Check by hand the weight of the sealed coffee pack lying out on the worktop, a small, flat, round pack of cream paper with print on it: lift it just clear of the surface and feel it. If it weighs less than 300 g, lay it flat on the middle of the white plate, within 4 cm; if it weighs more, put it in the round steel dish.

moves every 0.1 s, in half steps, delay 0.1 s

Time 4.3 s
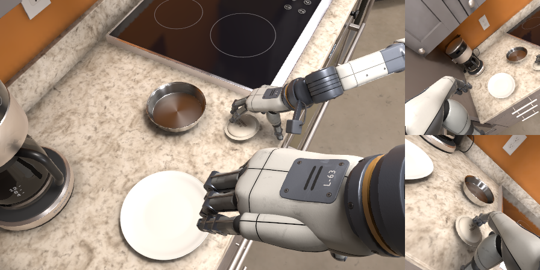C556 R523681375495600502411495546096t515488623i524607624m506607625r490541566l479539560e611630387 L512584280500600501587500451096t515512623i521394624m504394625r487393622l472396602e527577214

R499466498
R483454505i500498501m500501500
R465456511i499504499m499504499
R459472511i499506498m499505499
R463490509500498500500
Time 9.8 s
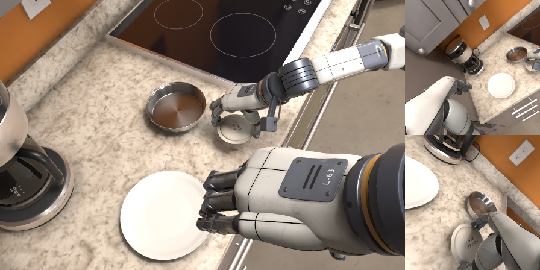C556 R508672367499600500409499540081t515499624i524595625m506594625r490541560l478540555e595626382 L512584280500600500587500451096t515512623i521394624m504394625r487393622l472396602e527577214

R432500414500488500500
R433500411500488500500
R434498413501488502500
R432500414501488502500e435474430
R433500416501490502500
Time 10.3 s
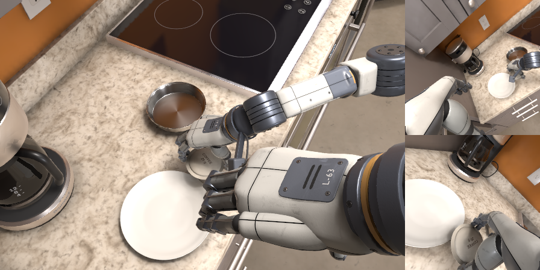C556 R490672344499600500405499530081t515499624i524595625m506594625r490541560l478540555e576626365 L512584280500600500587500451096t515512623i521394624m504394625r487393622l472396602e527577214

R434502417498490501500
R443518424e454474404
R455532441501498502500e464476407
R470540465
R486542487
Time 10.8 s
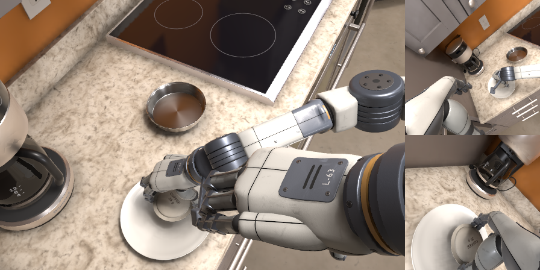C556 R474675324500600500403500524081t515499624i524595625m506594625r490541560l478540555e562618341 L512584280500600500587500451096t515512623i521394624m504394625r487393622l472396602e527576214

R495536498
R498524501
hold
R500504500
Rt501505501i499496501m500497500
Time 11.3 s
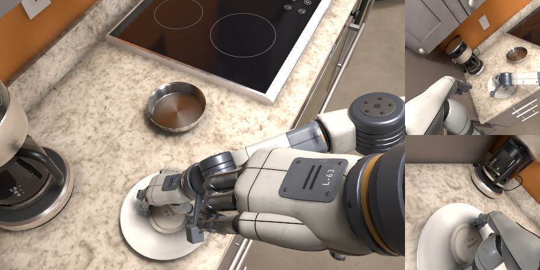C556 R472683322499600500403499524081t515499624i524595625m506594625r490541560l478540555e561620332 L512584280500600501587500451096t515512623i521394624m504394625r487393622l472396602e527577214

hold
Rt501504501i500497501m500498500
R500500500t500501500i500499500m500499500
R500498500t500499500i500501500m500502500
Rt500497500i500504500m500504500
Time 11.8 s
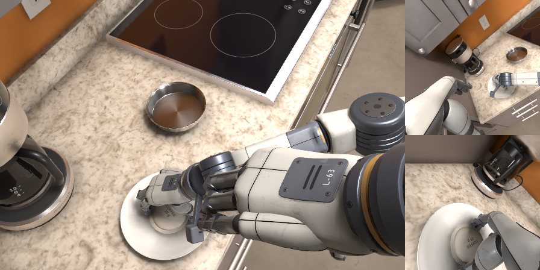C556 R472683322499600500403499524081t515498624i524595626m506594625r490541560l478540555e561620332 L512584280500600501587500451096t515512623i521394624m504394625r487393622l472396602e527577214

R498494501t500495500i500506500m500506500
R500488500t500490498i500508499m500511500r500500502l500500502
R500482500t500493499i500507499r500498503l500499503
R501472502r500498503
R500458500t501499500r500499503l501499502
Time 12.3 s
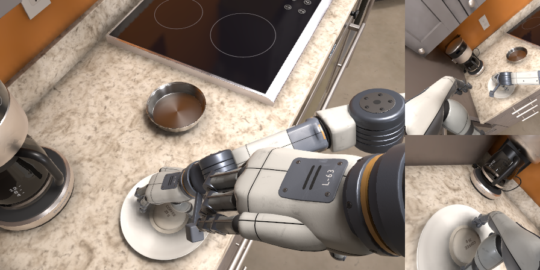C556 R472680322499600501403499524096t514489623i524604625m506605625r490541562l478540557e561619334 L512584280500600501587500451096t515512623i521394624m504394625r487393622l472396602e527577214

R501440502e498464531
R505428502l500500501e498462536
R516424517r500501501l500500501e508464555
R527428528
R535442537
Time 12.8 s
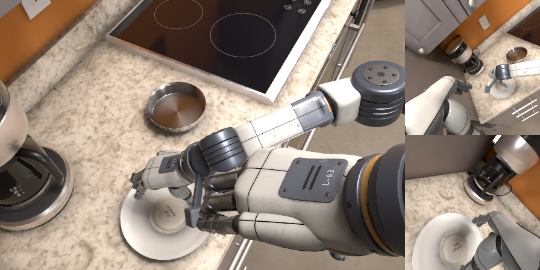C556 R473664323498600501403498524096t515488623i524606624m506606625r491540565l479539559e561611344 L512584280500600501587500451096t515512623i521394624m504394625r487393622l472396602e527577214

R537460536
R534474533
R525482524
R514492513
R504498505
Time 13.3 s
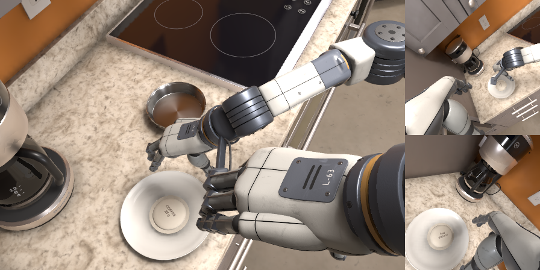C556 R482653332498600501403498524096t515488623i524606624m506606625r491540566l479539559e567607360 L512584280500600501587500451096t515512623i521394624m504394625r487393622l472396602e527577214

hold
hold
hold
hold
hold
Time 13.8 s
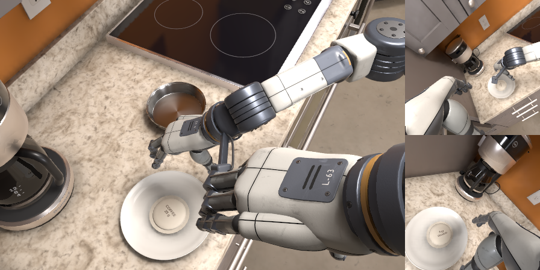C556 R483653332499600500403499524096t515488623i524606624m506606625r491540566l479539559e567606360 L512584280500600501587500451096t515512623i521394624m504394625r487393622l472396602e527577214

hold
hold
hold
hold
hold
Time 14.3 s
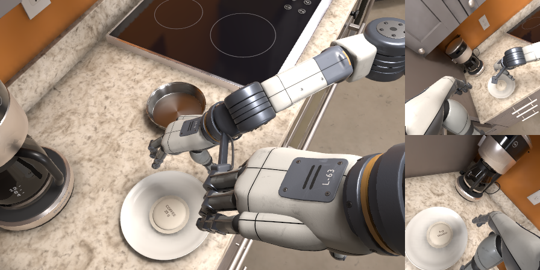C556 R483653332499600500403499524096t515488623i524606624m506606625r491540566l479539559e567606360 L512584280500600501587500451096t515512623i521394624m504394625r487393622l472396602e527577214

done
